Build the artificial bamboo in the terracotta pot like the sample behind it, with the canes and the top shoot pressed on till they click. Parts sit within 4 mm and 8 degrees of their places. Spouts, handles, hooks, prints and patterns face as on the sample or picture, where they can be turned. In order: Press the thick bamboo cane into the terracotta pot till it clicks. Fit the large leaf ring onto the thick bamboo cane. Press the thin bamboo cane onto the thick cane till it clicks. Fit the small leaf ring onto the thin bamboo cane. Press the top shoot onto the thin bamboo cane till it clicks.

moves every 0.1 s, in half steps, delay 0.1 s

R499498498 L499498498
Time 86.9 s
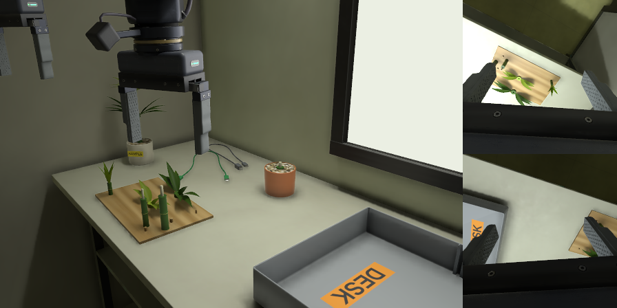C520 R478545381500600500413500549110e469462307 L410525423500600500413500549110e345463380

B504501504
B515503513
B529506525
R500502504 B543509536
B551511544
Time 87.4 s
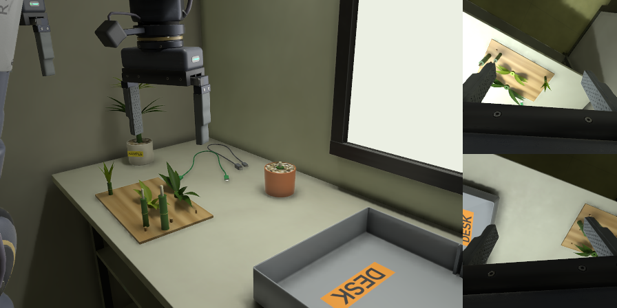C520 R477544394500600500410500544110e471462316 L407524432500600500410500544110e344463384

B556512548
B557513550
B554513548
B546510541
B536507532
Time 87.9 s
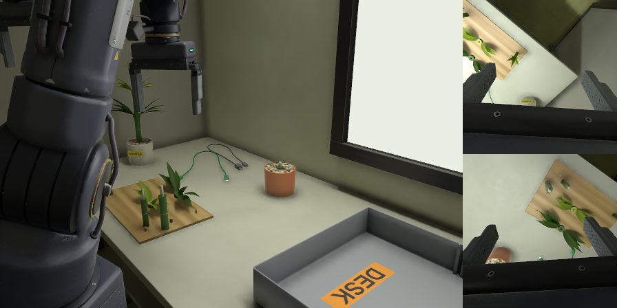C520 R469545438500600499404500528110e477462360 L393525464500600500404500528110e340463404

B523505520
hold
hold
hold
hold
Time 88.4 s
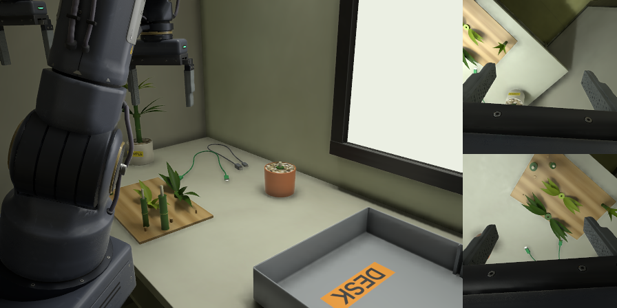C520 R465545449500600500403500523110e477462375 L387524470500600500403500523110e337462411

hold
hold
hold
R499500496500500500460
R498510492500494500460 L492498493
R499524486500488500460 L485500487
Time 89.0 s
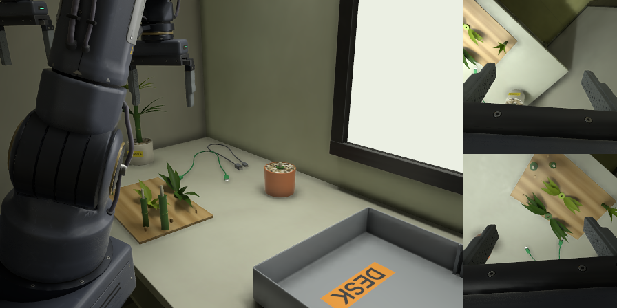C520 R465545449500600500403500523110e477462376 L388525471500600500403500523110e337463411

R497540476500480500500 L473500477
R497556468500472500460 L460498467
R497566464502466500460 L446498458
R496572462502466500473 L439498451
R496574462500466500500 L442498455
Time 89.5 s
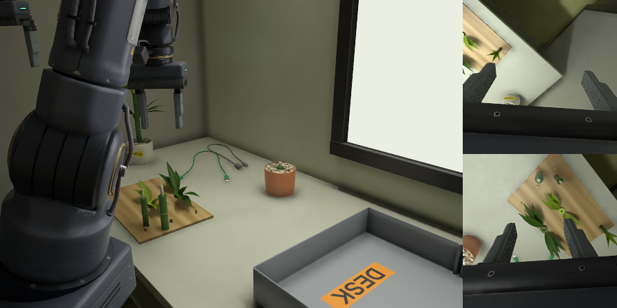C520 R465557443500600500400500502052e478462375 L379525464500600500403500523110e331462403

R497572466500466500500 L454498465
R498568472500466500500 L468500476
R497562476500470500500 L481500486
R498550482500478500500 L490500492
R500532490500486500500
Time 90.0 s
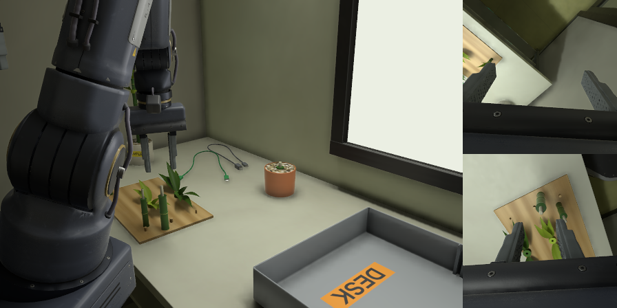C520 R464577435500600500404500471040e479464381 L368525456500600500403500523110e324463391

R499514496500492500500
L502498498
hold
hold
hold
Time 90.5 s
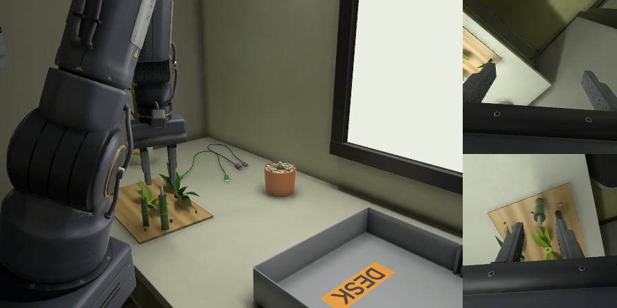C520 R464581434500600500407500464040e479465384 L368525456500600500403500523110e324463391

R500500498
L499498496
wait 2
L500498498
hold
R500498498
R500504498
R500514498502500500500
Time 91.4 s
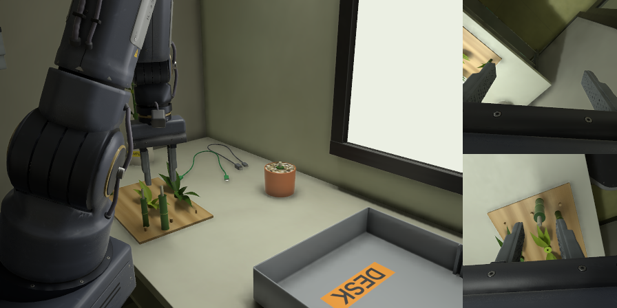C520 R464582434500600500407500464040e479465384 L368525456500600500403500523110e324463391

R502530500
R500546500
R500550500
R500544498
R500534498
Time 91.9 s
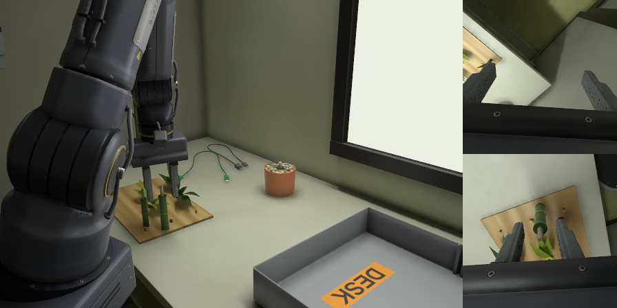C520 R464592434500600500407500464040e478467393 L368525456500600500403500523110e324463391

R500526498
R500516498
hold
R500500498
R500498498500500500460
hold
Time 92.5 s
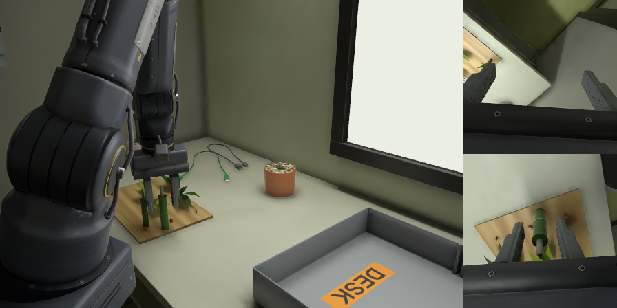C520 R464597434500600500407500464040e478470399 L368525456500600500403500523110e324463391

hold
hold
hold
hold
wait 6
R500486498
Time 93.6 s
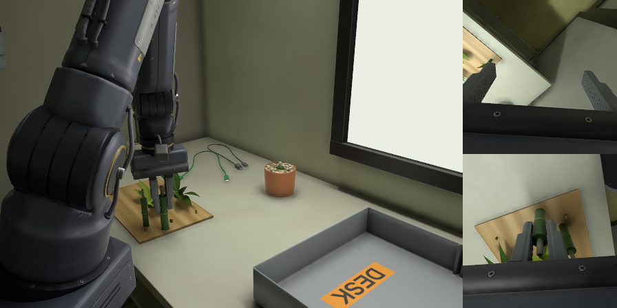C520 R464597434500600500407500464016e478470399 L368525456500600500403500523110e324463391

R502470498
R511448506
R524434515
R545430531
R566438543
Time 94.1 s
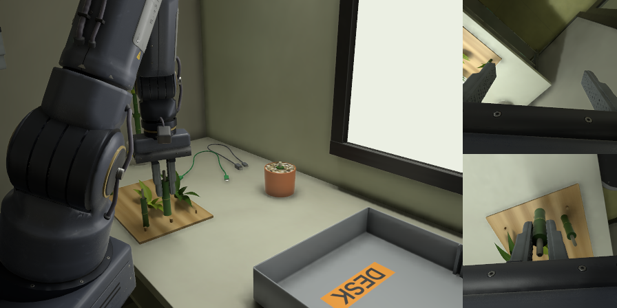C520 R466587435500600500407500464016e480466389 L368525456500600500403500523110e324463391

R579444555
R583454556
R586460558
R586464558
R586468558
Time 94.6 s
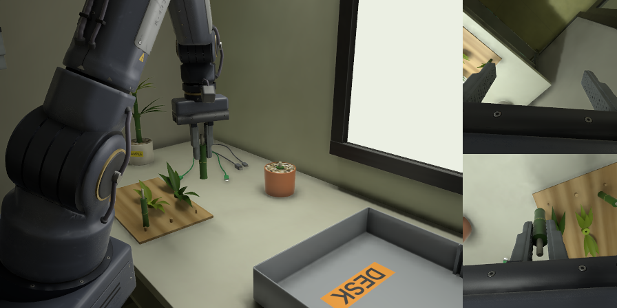C520 R487573450500600500407500464016e484468387 L368525456500600500403500523110e324463391

R588472559
R588476561
R591478563
R588484561
R586490560
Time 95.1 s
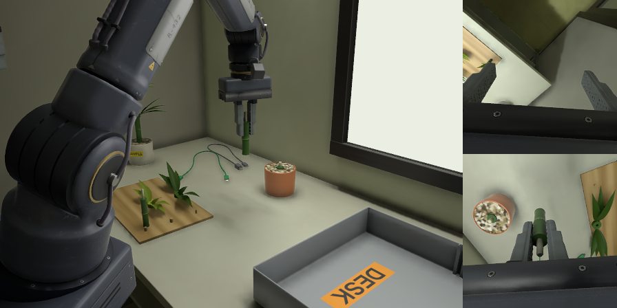C520 R511566467500600500407499464016e490475398 L368525456500600500403500523110e324463391

R579500553
R567508545
R543516530
R521518514
R507510505
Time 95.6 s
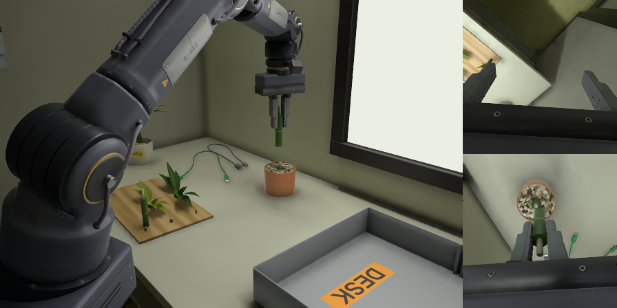C520 R530567480500600500407499464016e497489411 L368525456500600500403500523110e324463391

R502502500
hold
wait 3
R498496498
hold
hold
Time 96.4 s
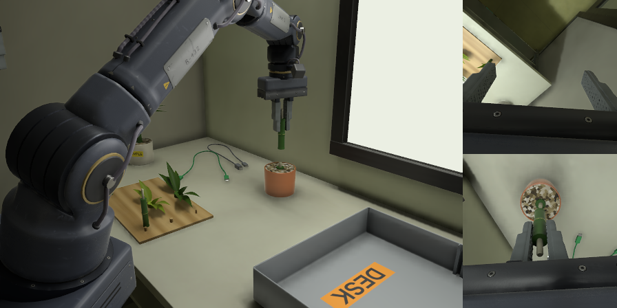C520 R531569480500600500407500464016e497491412 L368525456500600500403500523110e324463391

hold
R498508498
R498522498
R498534498
R498540500
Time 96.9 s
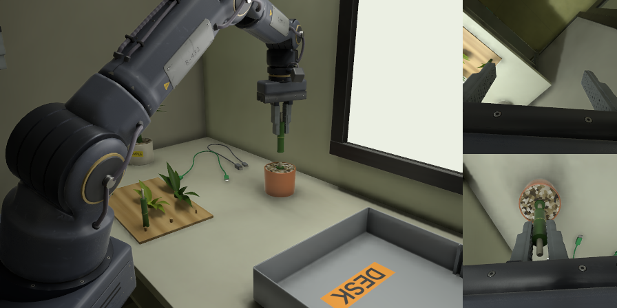C520 R531572480500600500407500464016e497491412 L368525456500600500403500523110e324463391

R498534500
R498526498
R497522496
R500520498
R500520498
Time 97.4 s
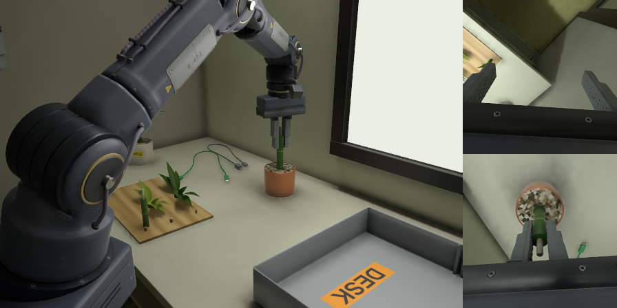C520 R530580481500600500407500464016e499494414 L368525456500600500403500523110e324463391

R500522498
R498532498
R498540498
hold
hold
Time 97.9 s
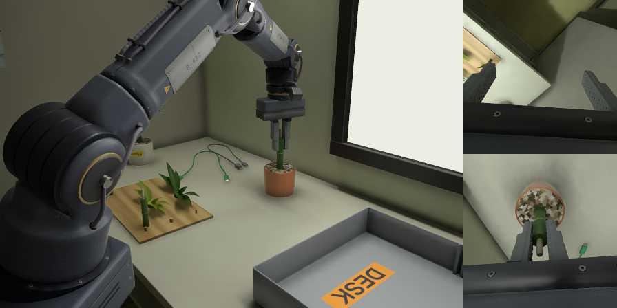C520 R530581481501600500407501464016e499495415 L367525455500600500403500523110e324462391

R500524498
R500512498
R500502498
R500494498
hold
R498492498
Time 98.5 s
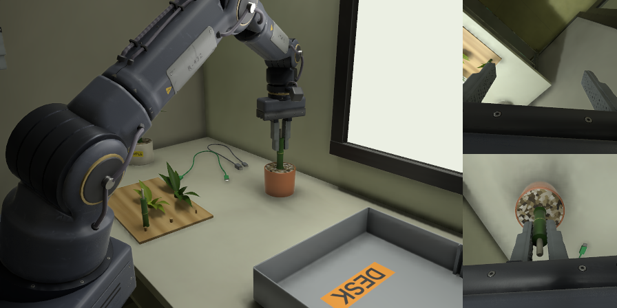C520 R531581481500600500407500464016e499495415 L368525456500600500403500523110e324463391

hold
hold
R500498498
hold
hold
hold
R498498498500500500524
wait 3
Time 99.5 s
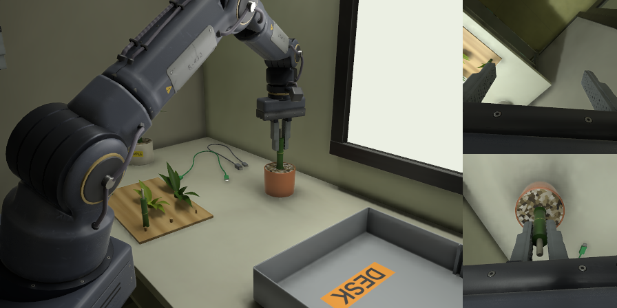C520 R530581481500600500407500464016e499494414 L368525456500600500403500523110e324463391

hold
R500498498
hold
hold
R500488498
R500474498
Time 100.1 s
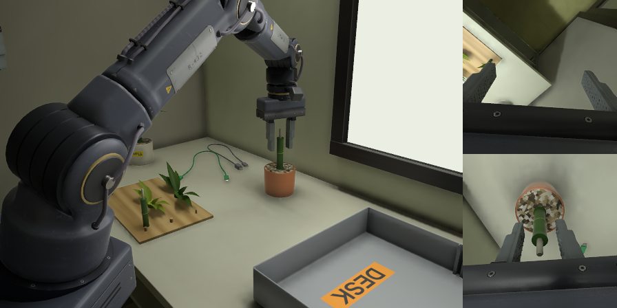C520 R530581481500600500407500464040e499494414 L368525456500600500403500523110e324463391

R500454500
R496438499
R477430497
R452432494
R426460489500498500500
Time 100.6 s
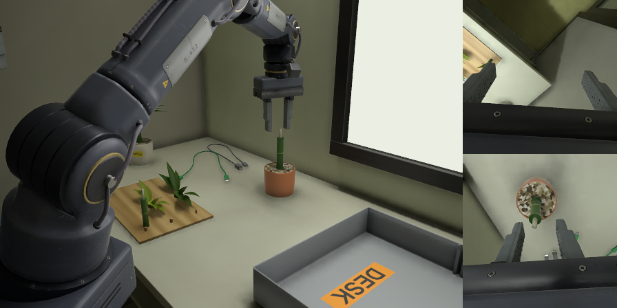C520 R527567481500600500407500464040e496489412 L368525456500600500403500523110e324463391

R405488487500496500500
R395512487500496500500
R395522487
R399530486500496500500
R401534486
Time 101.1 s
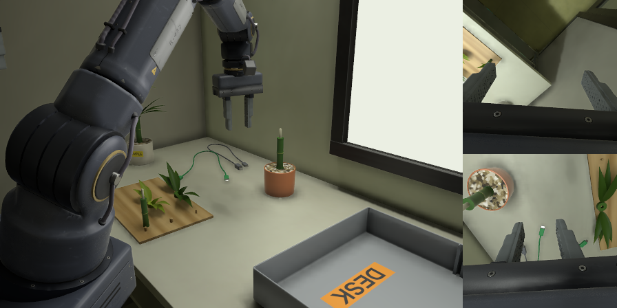C520 R502567478501600500408501461040e488479406 L368525456500600500403500523110e324463391

R401540486500496502500
R405542487
R410548488500498500500
R416550489500496500500
R426554489
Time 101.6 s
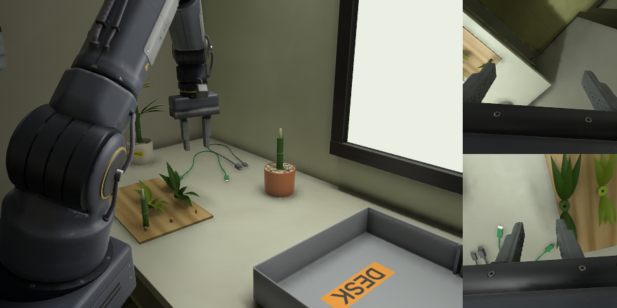C520 R476579474501600500409501459040e480477408 L368525456500600500403500523110e324463391

R445550493
R466540495500498500500
R485528497
R495514497
hold
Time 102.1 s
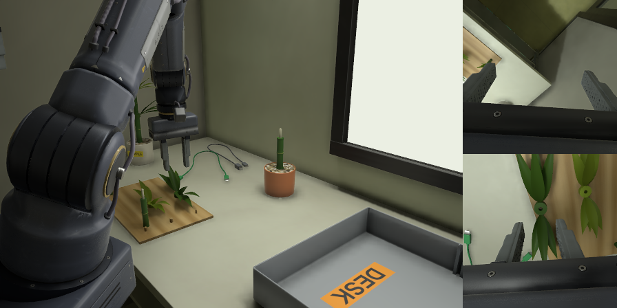C520 R466590473501600500410501457040e475479415 L368525456500600500403500523110e324463391

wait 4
R502498500
hold
hold
R500500498
hold
R500506498
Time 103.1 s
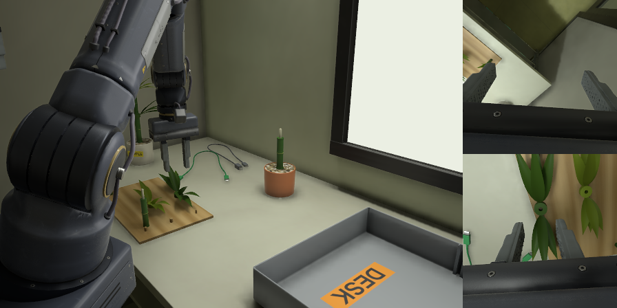C520 R466590473500600500410501457040e476480415 L368525456500600500403500523110e324463391

R500516498
R499534496500500502500
R500554498
R500562498
R500552498
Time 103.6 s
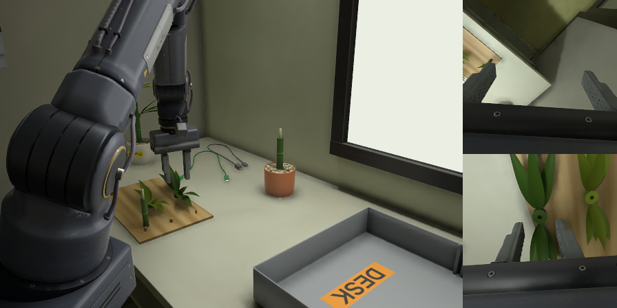C520 R466600473500600500410500457040e476483419 L368525456500600500403500523110e324463391

R500540498500500500500
R500530498
R500520500
R502508498
hold
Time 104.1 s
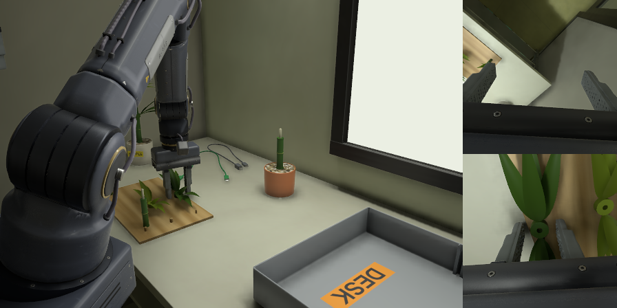C520 R466609473500600500410500457040e476489425 L368525456500600500403500523110e324463391

hold
R500498500500500500478
hold
hold
hold
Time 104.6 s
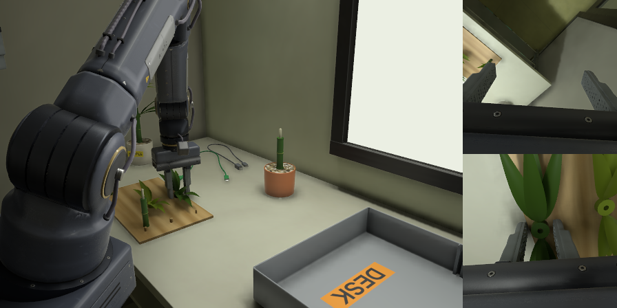C520 R466609473500600500410500457025e476489425 L368525456500600500403500523110e324463391

hold
hold
R500498498500500500495
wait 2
R500488498
R502474498
R506454499500498500500
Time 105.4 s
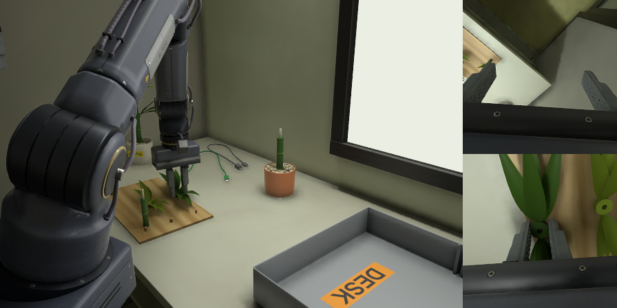C520 R466607473500600500410500457022e476489424 L368525456500600500403500523110e324463391

R515438501500496500500
R535426503500494500500
R556424505500492500500
R569430506500490500500
R575434509500490500500
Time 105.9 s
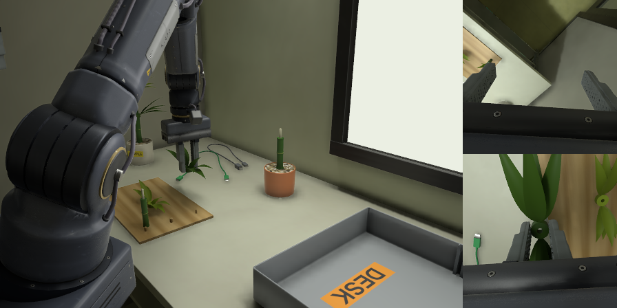C520 R475590474500600500412500452022e480481415 L368525456500600500403500523110e324463391

R582438510500492500500
R586440509500492500500
R586446509500492500500
R586450509500492498500
R588452508500492498500
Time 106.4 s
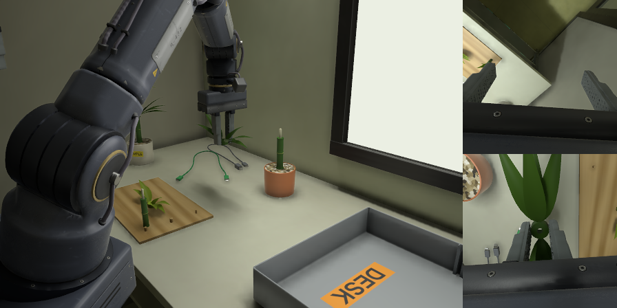C520 R497574477499600500416499445022e488480407 L368525456500600500403500523110e324463391

R591454507500492500500
R592462509500490500500
R592468509502490500500
R582480510502492500500
R567492507500494498500
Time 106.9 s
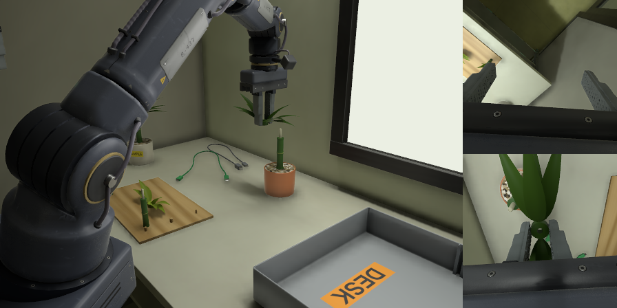C520 R522563479499600500421499438022e495485408 L368525456500600500403500523110e324463391

R544508503
R523514501
R508510500502498500500
hold
R498498498500500500500
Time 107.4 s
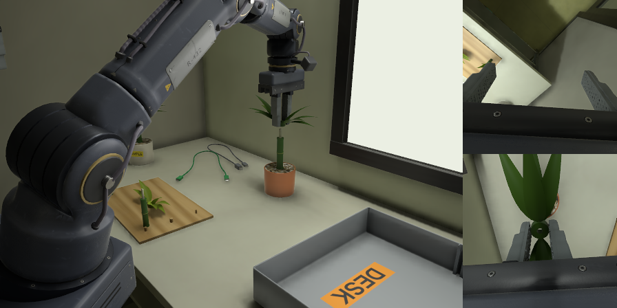C520 R531566480500600500423500436022e499491411 L368525456500600500403500523110e324463391

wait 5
R498498498
hold
hold
hold
R500502498
R500506498
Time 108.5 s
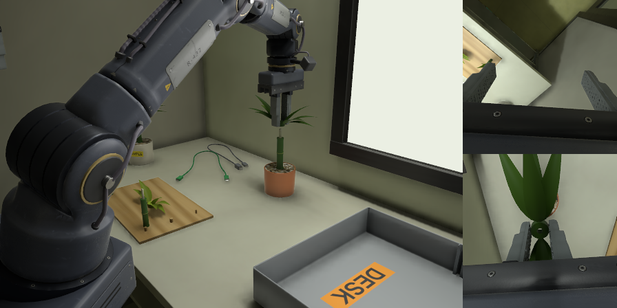C520 R530565481500600500423499436022e498491411 L368525456500600500403500523110e324463391

R500510498
R500510498
R500510498
R500508498
R500508498
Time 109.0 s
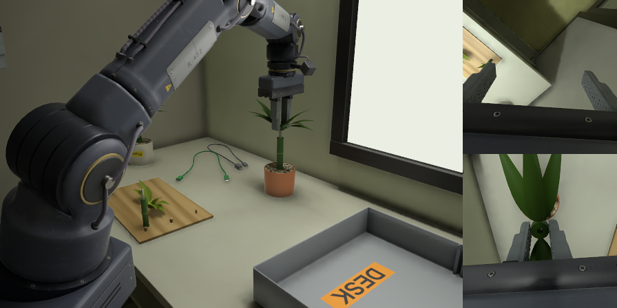C520 R530568480500600500423499436022e499491411 L368525456500600500403500523110e324463391

R500510498
R500510498
R498510498
R498510498
R500510498
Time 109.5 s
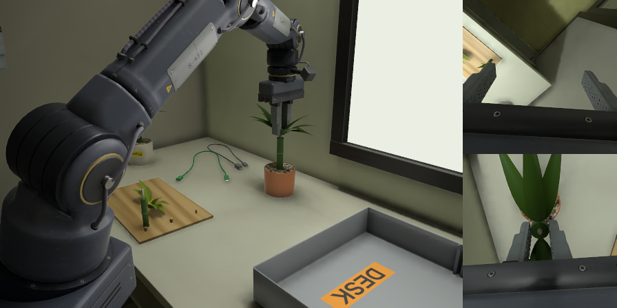C520 R530571480500600500423499436022e499492412 L368525456500600500403500523110e324463391

R500510498
hold
hold
R500500498500502500518
hold
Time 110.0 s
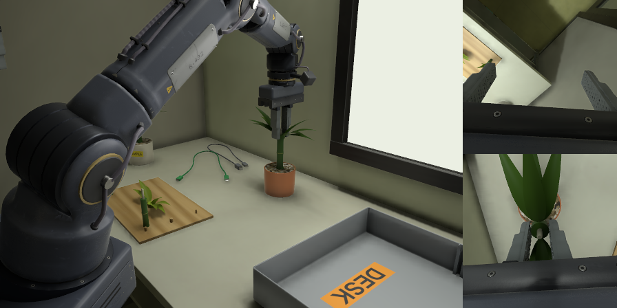C520 R530573480500600500423499436022e500493412 L368525456500600500403500523110e324463391

hold
hold
hold
hold
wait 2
R498486500
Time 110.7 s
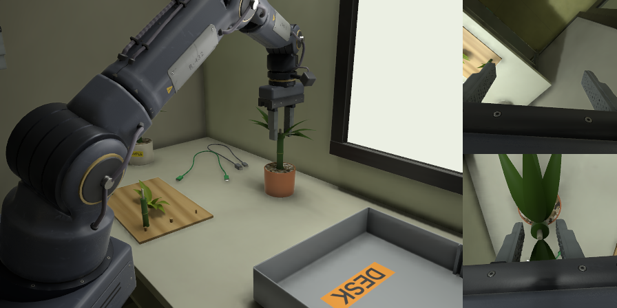C520 R531574480500600499423499437040e500493412 L368525456500600500403500523110e324463391

R498472498
R495450497
R488434492500502500500
R458440476502506500500
R426458458502508500500
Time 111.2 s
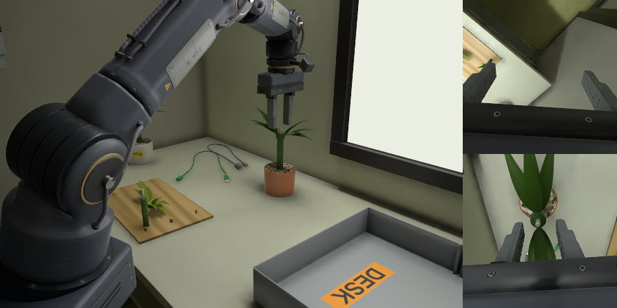C520 R529564480500600500422499437040e498489410 L368525456500600500403500523110e324463391

R409480447500510500500
R405498446498510500500
R405510446498510500500
R405514446500510500500
R403518445500510500500
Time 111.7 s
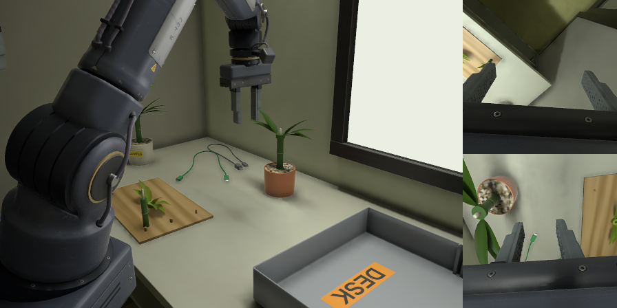C520 R507560467500600500417500444040e489474396 L368525456500600500403500523110e324463391

R407522446500510500500
R407526446500510502500
R407528448500510502500
R407530448498510500500
R405536448498510500500
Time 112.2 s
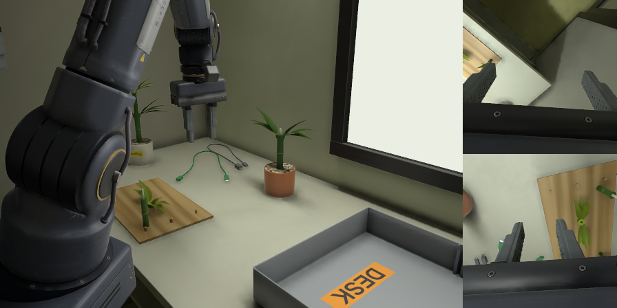C520 R481566453500600501412501453040e483467386 L368525456500600500403500523110e324463391

R412540449500510500500
R416542450500510500500
R424544457500508502500
R438544466500508502500
R463536477500506500500
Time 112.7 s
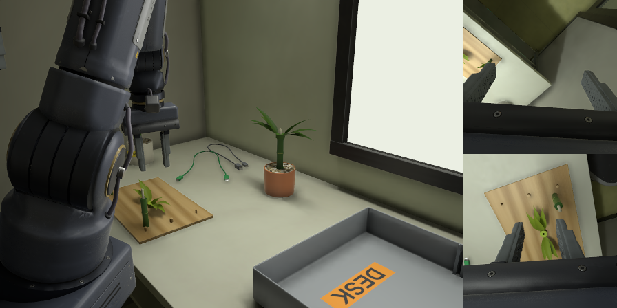C520 R458578440501600500408501461040e478465387 L368525456500600500403500523110e324463391

R481526488500504500500
R495514495
R500504498
R500500498
hold
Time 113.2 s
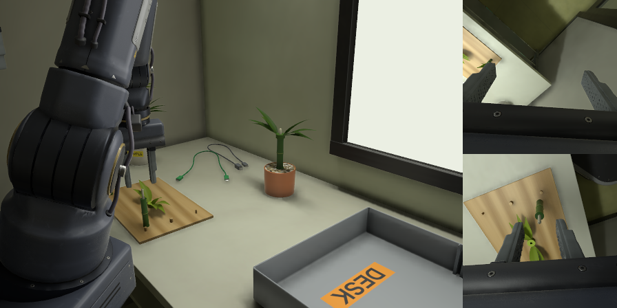C520 R452584437501600500407501464040e475466391 L368525456500600500403500523110e324463391

R500500498
R502510498
R502522498
R502540498498500502500
R502552498
R502550498
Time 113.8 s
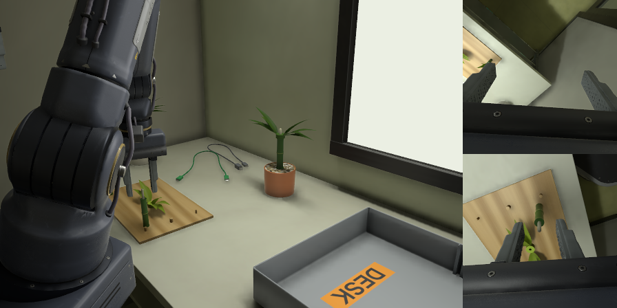C520 R452591437500600499407499464040e475468396 L368525456500600500403500523110e324463391

R500540498
R500530498
R500522498
R500512498
hold
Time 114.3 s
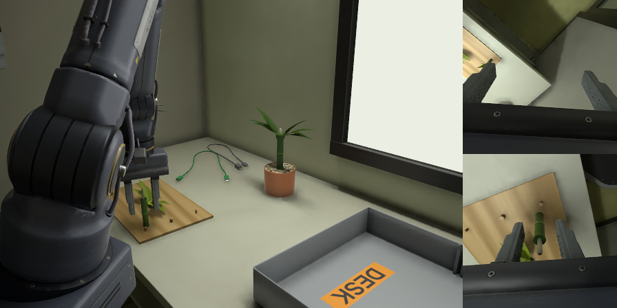C520 R452600437500600499407499464040e473472406 L368525456500600500403500523110e324463391

hold
R500498498500500500460
hold
hold
hold
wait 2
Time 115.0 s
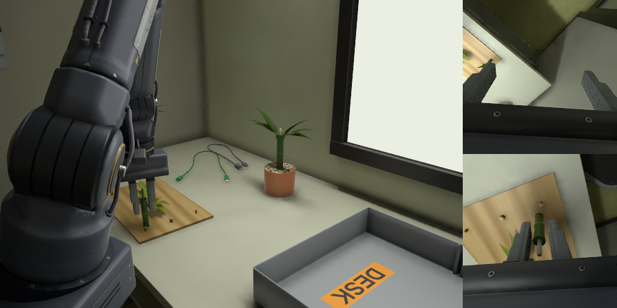C520 R452600437500600499407499464014e472472406 L368525456500600500403500523110e324463391

hold
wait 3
R500488500
R502474500
R507454503
R516438509
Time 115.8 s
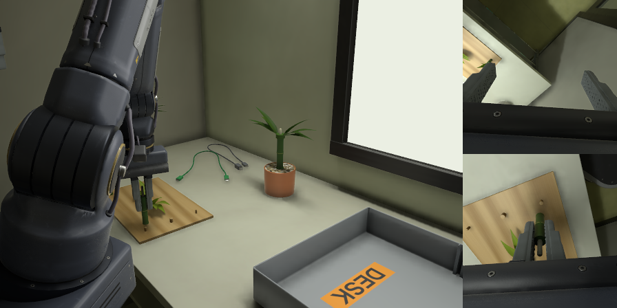C520 R453598437500600499407499464012e473471404 L368525456500600500403500523110e324463391

R537428519
R555426529
R567430535
R571434538
R574440540
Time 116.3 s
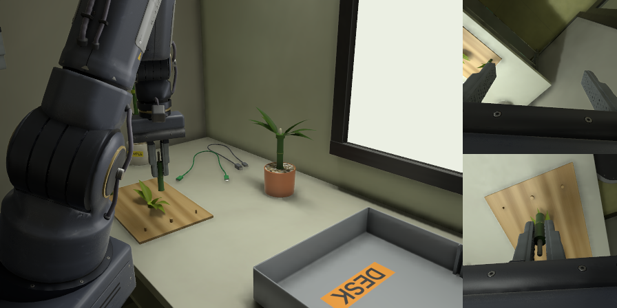C520 R464579443499600499407499464012e480467389 L368525456500600500403500523110e324463391

R576444541
R578446543
R578448543
R578450541
R580452542
